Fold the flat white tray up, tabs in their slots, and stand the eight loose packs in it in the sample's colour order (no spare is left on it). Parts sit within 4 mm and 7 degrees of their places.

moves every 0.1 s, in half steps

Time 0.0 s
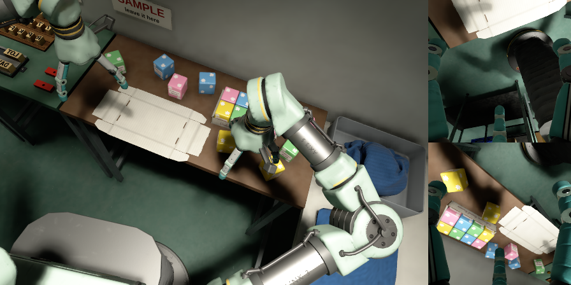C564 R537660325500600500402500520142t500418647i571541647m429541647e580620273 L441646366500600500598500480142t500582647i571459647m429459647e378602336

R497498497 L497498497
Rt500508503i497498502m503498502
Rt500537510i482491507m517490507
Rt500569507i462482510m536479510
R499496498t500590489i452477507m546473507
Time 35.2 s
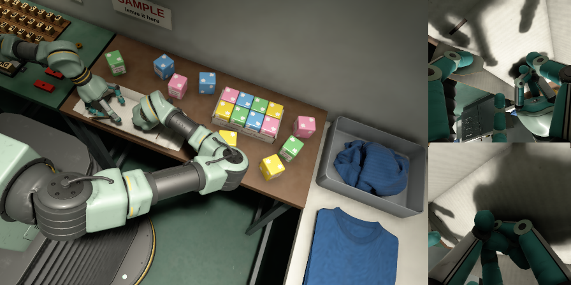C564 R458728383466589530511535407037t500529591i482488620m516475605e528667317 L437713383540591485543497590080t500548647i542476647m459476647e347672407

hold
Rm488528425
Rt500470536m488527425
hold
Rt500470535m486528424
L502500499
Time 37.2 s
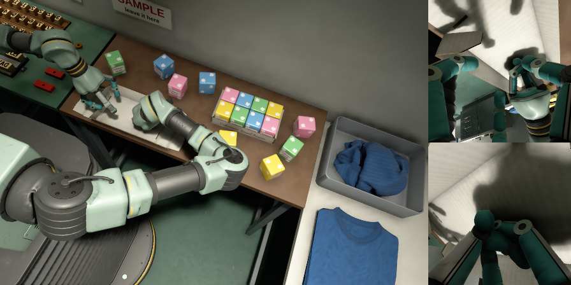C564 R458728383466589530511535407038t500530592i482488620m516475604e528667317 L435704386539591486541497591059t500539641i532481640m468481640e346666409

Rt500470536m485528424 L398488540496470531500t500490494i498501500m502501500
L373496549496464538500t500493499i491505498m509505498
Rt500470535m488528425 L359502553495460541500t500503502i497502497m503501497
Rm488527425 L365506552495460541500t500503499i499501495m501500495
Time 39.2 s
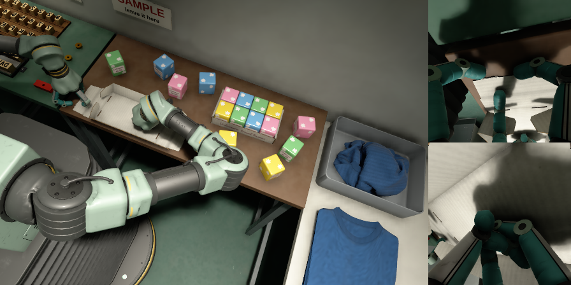C564 R458728383466589530511535407038t500530592i482488620m516475604e528667317 L402725399509599491506508599038t500528630i523486631m476486632e327666407

Rt500470536 L509496492516502480500m501500500
Rt500470535m485528424 L511490491522502472500t500501502i502499501m499499501
L511486491526502470500m498499501
Rm488528425 L514484492526502470500t500501501i504497502m497498501
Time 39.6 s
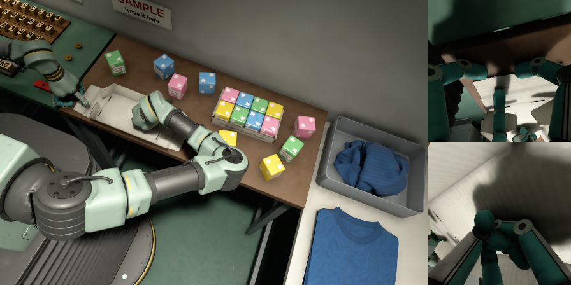C564 R457728383466589530510535407037t500528591i482488620m516475604e528667317 L403725398520598500507499600039t500530632i523487631m477486632e322668405

Rt500472535m488527425 L515484490522500472500
L515486493517498478500i504497502
Rm486528424
R497534492 Li501499501
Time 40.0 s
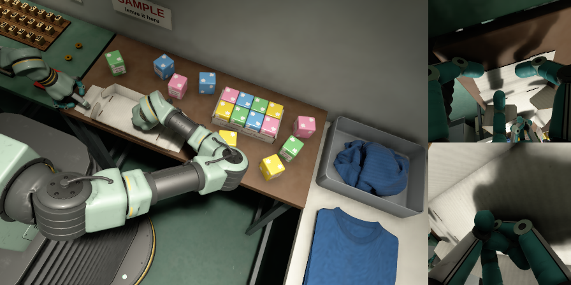C564 R457728383466589530510535407037t500528591i482488620m516475604e528667317 L405723398531594510505488599044t500530633i527484633m475485632e318671402

Rt500471536m488528425 Li499500500
Rm488527425
R500498500500500500500t500471536
Li499501500
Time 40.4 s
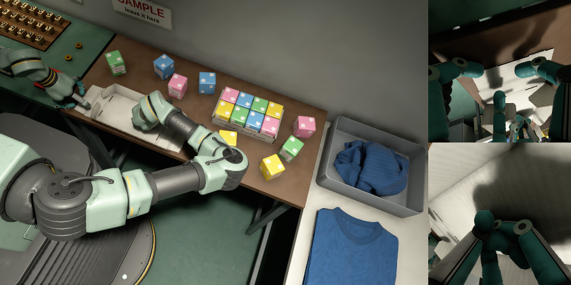C564 R457727383466589530510535407037t500529592i482488620m516475604e527667317 L405723398532594511505487599044t500530633i526484633m475485632e317671402

Rm485528424
Ri522520408
Ri519514409m487528425
Ri518512410m486527425
R500512493498500501500t500470535i518511410m486526425 L502496496501492497500
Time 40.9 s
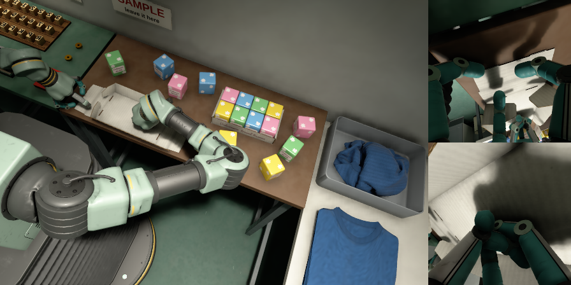C564 R458727383466589530510535407037t500530592i482489620m516476605e528667317 L405723398532594511505487599043t500530633i526485633m475485632e317671402

R498526485497502502500t500471535m484527424 L507496496501478494500
R498534482m484526424 L511494498496460493500
Rt500472535m487526425 L511496503487444491500
R501534483t500473535i518511410m487525425 L508500509474432493500
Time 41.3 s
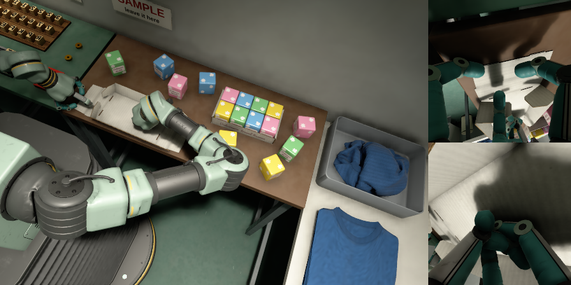C564 R458727383466589531510536407037t500529591i482489620m516476604e528667316 L406722398533593514490489599043t500530633i526485633m475485632e318673402

Rm486524425 L506504513463426497500
R501532483i522514409m483526424 L509504511456440501500
Ri529518408m484526425 L519502507455464504500
Ri534521408m484525425 L529494501464496499500
